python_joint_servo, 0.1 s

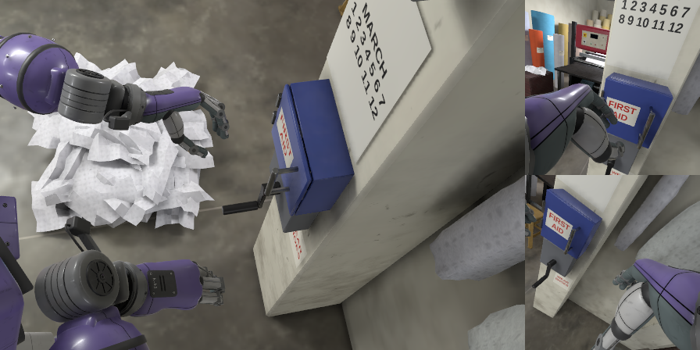R joints 154 17 -78 106 -80 102 -89, 353 41 1331, 0 0 -100, 100 0 0, 96, tips 15 -12 123, 21 106 124, 4 106 125, -13 107 122. L joints 73 95 -23 132 75 -60 96, 451 288 1274, 49 -54 -69, -81 -57 -13, 32, tips 16 -26 124, 21 -71 125, 4 -73 125, -12 -76 122. Torso joints 476. Camera 347 -133 2240, 17 33 -93, 97 -20 11
right.servo_j([2.683, 0.293, -1.359, 1.850, -1.396, 1.774, -1.555])
right.gripper.move(0.096)
right.move_thumb(0.015, -0.012, 0.123)
right.move_index(0.021, 0.106, 0.124)
right.move_middle(0.004, 0.106, 0.125)
right.move_ring(-0.013, 0.107, 0.122)
left.servo_j([1.281, 1.656, -0.406, 2.306, 1.301, -1.045, 1.673])
left.gripper.move(0.032)
left.move_thumb(0.016, -0.026, 0.124)
left.move_index(0.021, -0.071, 0.125)
left.move_middle(0.004, -0.073, 0.125)
left.move_ring(-0.012, -0.076, 0.122)
torso.move(0.476)

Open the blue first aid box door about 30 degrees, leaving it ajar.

left.servo_j([1.217, 1.547, -0.458, 2.357, 1.003, -1.037, 1.971])
left.gripper.move(0.041)
left.move_thumb(0.015, -0.019, 0.124)
left.move_index(0.021, -0.075, 0.125)
left.move_middle(0.004, -0.075, 0.126)
